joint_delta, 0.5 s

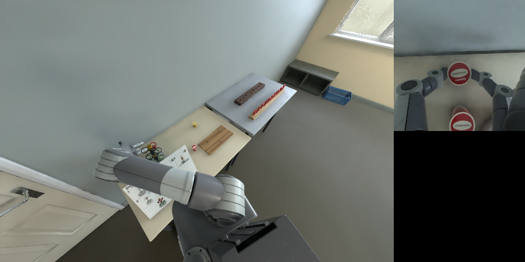R joints -54 78 -27 75 38 9 88, 700 396 864, 51 7 -86, 23 -97 5, 37, tips 0 -32 176, 30 124 158, 0 28 178, -30 122 160. Torso joints 956. Base. Camera 9 126 1819, 57 -26 -78, -41 -91 0

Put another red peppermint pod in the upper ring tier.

R491455491534491516489483t500510497i500484512m500486495r500486510 B500500500
